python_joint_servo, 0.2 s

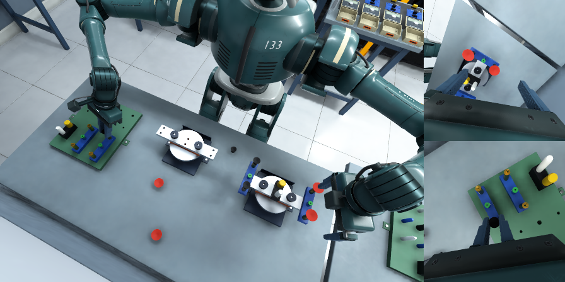R joints 69 77 -79 123 -120 74 65, 430 -351 74, 37 -11 -92, -26 -96 1, 20. L joints 93 70 -76 108 -83 107 -31, 406 346 216, -1 1 -100, 94 33 -1, 110. Torso joints 402. Base. Camera 629 108 757, -44 -15 -89, -43 90 6
right.servo_j([1.203, 1.352, -1.383, 2.146, -2.092, 1.298, 1.129])
right.gripper.move(0.020)
left.servo_j([1.625, 1.215, -1.319, 1.890, -1.453, 1.863, -0.536])
left.gripper.move(0.110)
torso.move(0.402)
base.move(0.000, 0.000, 0.000)

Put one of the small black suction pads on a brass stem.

right.servo_j([1.189, 1.345, -1.394, 2.131, -2.098, 1.280, 1.126])
right.gripper.move(0.010)
left.servo_j([1.626, 1.209, -1.320, 1.884, -1.453, 1.866, -0.536])
